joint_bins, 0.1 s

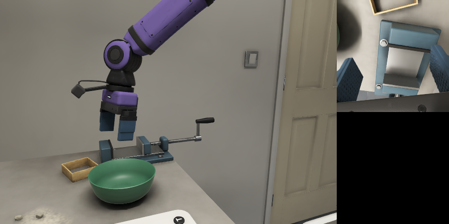R joints -35 51 19 81 -9 46 -57, 724 483 1003, -5 15 -99, 95 33 0, 94. Camera 129 556 1176, 92 -34 -21, -34 -94 0

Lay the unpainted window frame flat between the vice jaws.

123 134 127 118 126 134 130 254
